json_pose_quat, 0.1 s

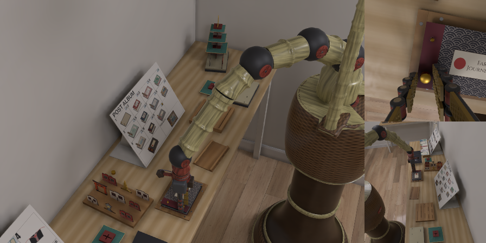R 326 649 50, 0 -1 -100, 45 -89 1, 26. Base. Camera -338 1459 1447, 46 -57 -67, -79 -62 -1
{"arm": {"position": [0.326, 0.649, 0.050], "rotation": [0.005, 0.973, 0.230, -0.002], "gripper": 0.026}, "base": [0.000, 0.000, 0.000]}

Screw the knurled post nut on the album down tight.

{"arm": {"position": [0.325, 0.649, 0.050], "rotation": [0.003, 0.912, 0.410, -0.002], "gripper": 0.009}}
